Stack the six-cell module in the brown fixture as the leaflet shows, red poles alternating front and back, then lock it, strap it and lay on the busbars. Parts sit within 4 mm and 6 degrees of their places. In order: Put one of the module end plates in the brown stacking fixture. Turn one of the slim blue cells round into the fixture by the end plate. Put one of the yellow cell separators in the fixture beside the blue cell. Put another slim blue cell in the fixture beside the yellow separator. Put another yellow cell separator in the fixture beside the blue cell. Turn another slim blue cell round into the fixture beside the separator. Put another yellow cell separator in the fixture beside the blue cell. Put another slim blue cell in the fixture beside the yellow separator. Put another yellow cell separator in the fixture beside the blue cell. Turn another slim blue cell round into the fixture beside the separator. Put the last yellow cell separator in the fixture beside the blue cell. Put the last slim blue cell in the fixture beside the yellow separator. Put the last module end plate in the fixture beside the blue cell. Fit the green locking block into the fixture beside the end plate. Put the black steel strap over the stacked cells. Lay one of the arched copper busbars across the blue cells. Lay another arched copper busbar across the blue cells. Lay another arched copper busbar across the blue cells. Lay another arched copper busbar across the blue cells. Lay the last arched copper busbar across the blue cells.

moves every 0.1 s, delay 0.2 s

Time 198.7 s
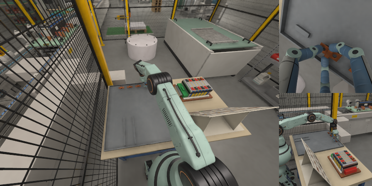C550 R520666420533594511407534489019t500485645i516508646m482509646e523579334

R510462499m503501501
R521454499i499502500
R533452499m503500499
R546461498i498500499m503499499
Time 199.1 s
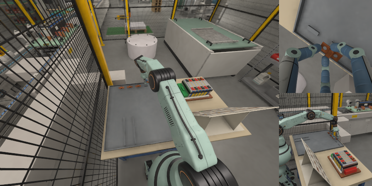C550 R525651420533594512407534489024t500481647i518510647m482510648e526568332

R556472497
R562483497i497499499m503499499
R563490497i497499499
R565493497m503499498
